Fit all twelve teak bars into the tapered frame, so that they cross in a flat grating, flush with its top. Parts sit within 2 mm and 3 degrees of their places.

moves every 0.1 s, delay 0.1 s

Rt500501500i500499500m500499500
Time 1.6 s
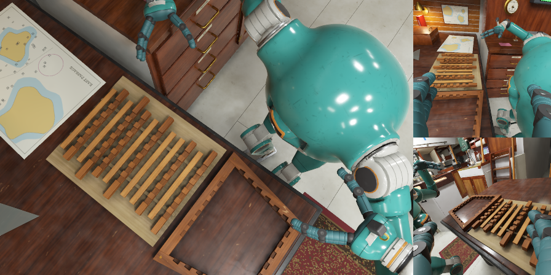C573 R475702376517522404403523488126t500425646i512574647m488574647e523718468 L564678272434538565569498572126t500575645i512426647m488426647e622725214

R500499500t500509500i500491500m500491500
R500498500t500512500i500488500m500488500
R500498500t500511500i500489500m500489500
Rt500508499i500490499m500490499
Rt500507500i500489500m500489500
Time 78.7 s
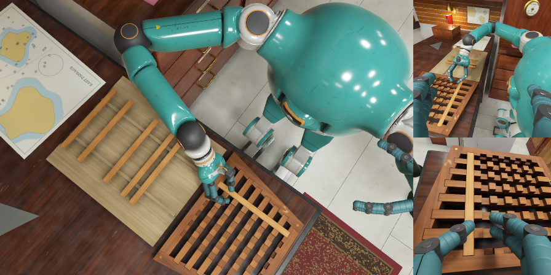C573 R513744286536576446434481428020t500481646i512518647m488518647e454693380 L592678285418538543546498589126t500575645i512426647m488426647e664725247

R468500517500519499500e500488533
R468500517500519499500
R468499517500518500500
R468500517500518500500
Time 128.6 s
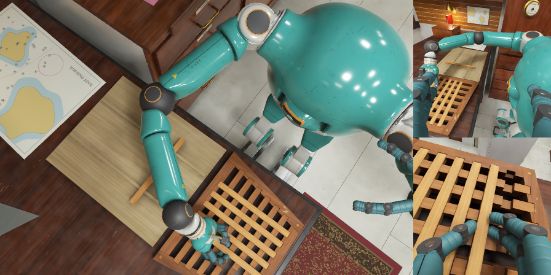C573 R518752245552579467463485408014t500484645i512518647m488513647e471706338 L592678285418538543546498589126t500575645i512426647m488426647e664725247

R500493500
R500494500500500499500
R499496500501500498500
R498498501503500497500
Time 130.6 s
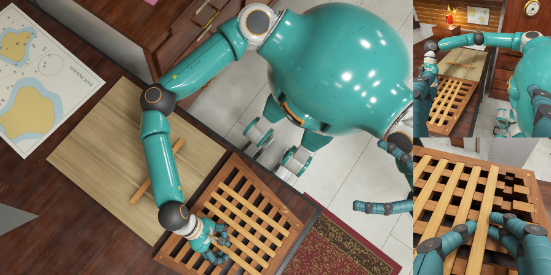C573 R518751245557576468463489408014t500484645i512518647m488513647e471708339 L592678285418538543546498589126t500575645i512426647m488426647e664725247

R499500499499500501500
R500500499499500502500
R500501500497500503500
R500501501495500504500
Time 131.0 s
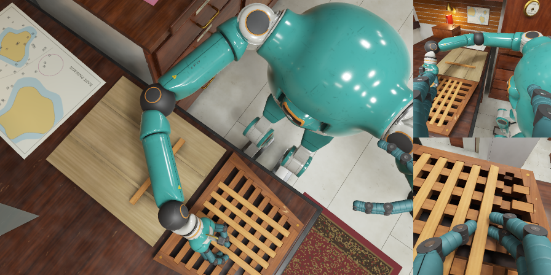C573 R518752245556576466463486408014t500484645i512518647m488513647e471708339 L592678285418538543546498589126t500575645i512426647m488426647e664725247

R500501502494500504500t500500501m500498499
R501501502495500503500m500497498
R501500501497500502500t500501501
Rt500502500m500495498
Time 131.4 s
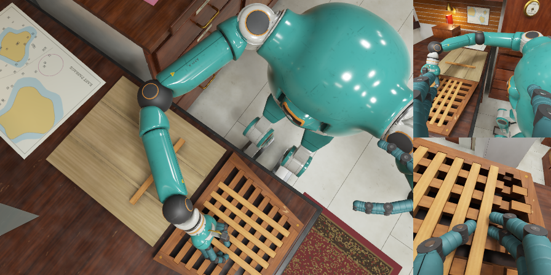C573 R518752245552576460464477410015t500483646i512518647m488513647e469708342 L592678285418538543546498589126t500575645i512426647m488426647e664725247

Rt500503499m500493497
hold
Rm500494498
Rt500501500m500498500
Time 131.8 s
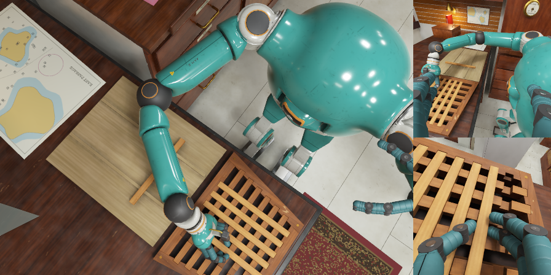C573 R518752245551576460464477410015t500484646i512518647m488513647e469708342 L592678285418538543546498589126t500575645i512426647m488426647e664725247

Rt500499500i500501500m500501500
R500497500t500497500i500503500m500503500
R500495500t500496500m500503500
Rt500497500i500501500
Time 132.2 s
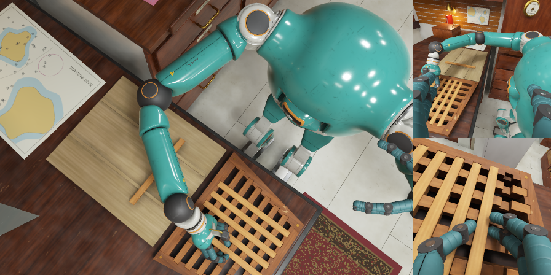C573 R518751245551576460464477410018t500482646i512519647m488515647e469707342 L592678285418538543546498589126t500575645i512426647m488426647e664725247

Ri500498500m500503500
Rt500500499
Rt500501499
R499498500
R497492503
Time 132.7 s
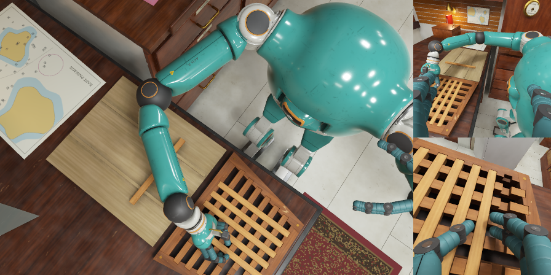C573 R518750245551576460464477410020t500480646i512518647m488518647e469707342 L592678285418538543546498589126t500575645i512426647m488426647e664725247

R494486507500502500500
R488486515500507499500
R483490521500512499500
R481494523500515499500
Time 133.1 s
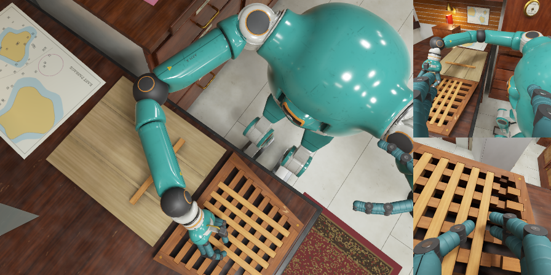C573 R514745250549576456457477413020t500481645i512518646m488518647e463703350 L592678285418538543546498589126t500575645i512426647m488426647e664725247

R483496522500517499500e484486533
R484497521500517499500
R484497521500517499500
R483499521501518499500
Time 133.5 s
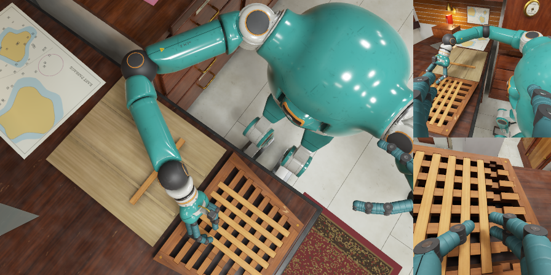C573 R506744259537575445437477426020t500481645i512518646m488518647e457698363 L592678285418538543546498589126t500575645i512426647m488426647e664725247

R484500521501518499500
R484500521500518499500
R484500521500518499500
R484499520500518499500
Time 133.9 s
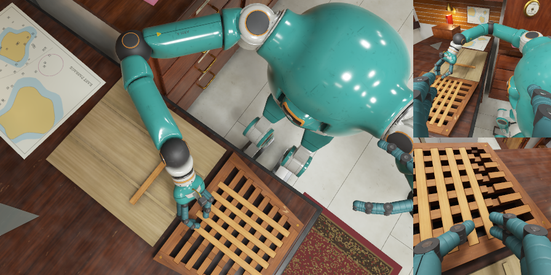C573 R498744268522575437419478446020t500481645i512518646m488518647e455695374 L592678285418538543546498589126t500575645i512426647m488426647e664725247

R484499520500518499500
R484500520500518499500e499494518
R484500520501518499500
R483500520501518499500
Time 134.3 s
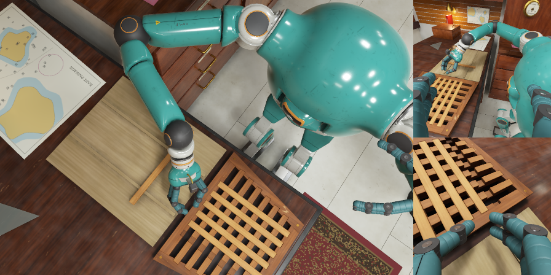C573 R489743277503574433406479473020t500481645i512518646m488518647e454693383 L592678285418538543546498589126t500575645i512426647m488426647e664725247

R483501520500518499500
R483501520500518499500
R484501520500518500500
R484502519501518500500
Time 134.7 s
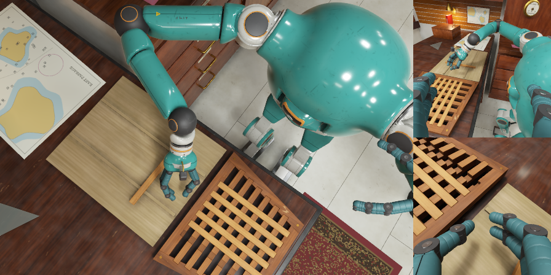C573 R482744285488574434402481496020t500481645i512518646m488518647e454692390 L592678285418538543546498589126t500575645i512426647m488426647e664725247

R483502519501518499500
R483503520500518499500
R483504520500517500500
R482506521500514500500e502496511
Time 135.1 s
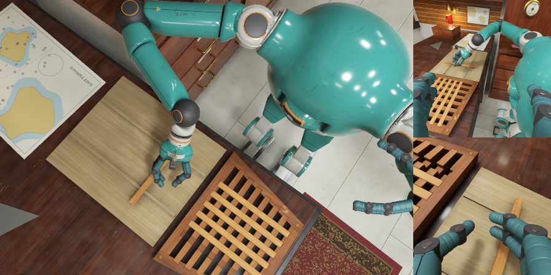C573 R474745293471574440404482523020t500481645i512518646m488518647e454692394 L592678285418538543546498589126t500575645i512426647m488426647e664725247

R482509521501511499500
R486511517501507499500
R491512511
R496507505
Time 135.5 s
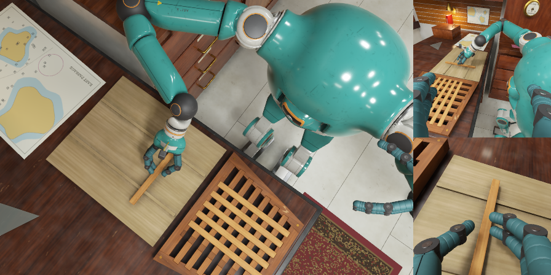C573 R467749302464575445408482536020t500481645i512518646m488518647e454691400 L592678285418538543546498589126t500575645i512426647m488426647e664725247

R499502501
hold
hold
R500506500
R500512500499499500500
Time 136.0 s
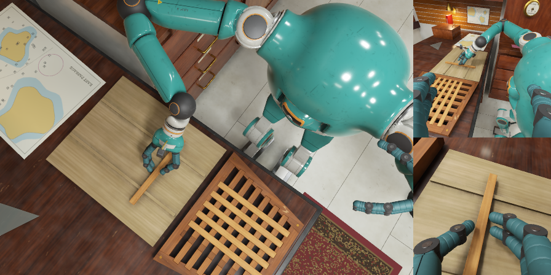C573 R467750302464575445408482536020t500481645i512518646m488518647e454692400 L592678285418538543546498589126t500575645i512426647m488426647e664725247

R500512500
R500509501
R500505500
R500503500
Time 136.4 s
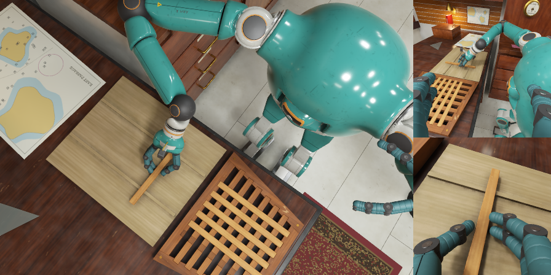C573 R467755302464575444408482535020t500481645i512518646m488518647e454694400 L592678285418538543546498589126t500575645i512426647m488426647e664725247

hold
hold
hold
Rt500504500m500495500
hold
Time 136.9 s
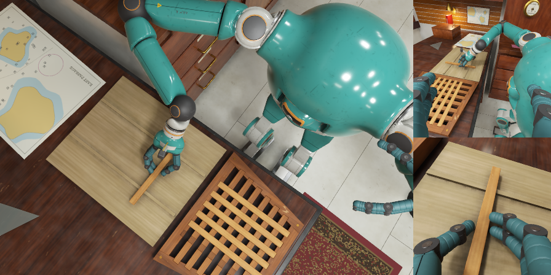C573 R467755302464575444408482535019t500481645i512518646m488518647e454694400 L592678285418538543546498589126t500575645i512426647m488426647e664725247

hold
Rm500496499
Rm500494499
Rt500502500
Rt500503499m500494498
Rt500504499m500492497
